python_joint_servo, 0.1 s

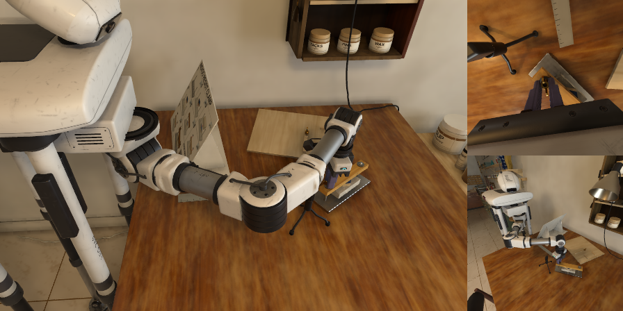R joints 41 96 -88 93 -83 91 -129, 778 56 895, -1 1 -100, -3 100 1, 15. Torso joints 585. Base. Camera 444 -659 1616, 4 76 -65, 100 -5 0
arm.servo_j([0.721, 1.678, -1.538, 1.631, -1.450, 1.592, -2.256])
arm.gripper.move(0.015)
torso.move(0.585)
base.move(0.000, 0.000, 0.000)

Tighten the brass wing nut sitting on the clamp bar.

arm.gripper.move(0.001)
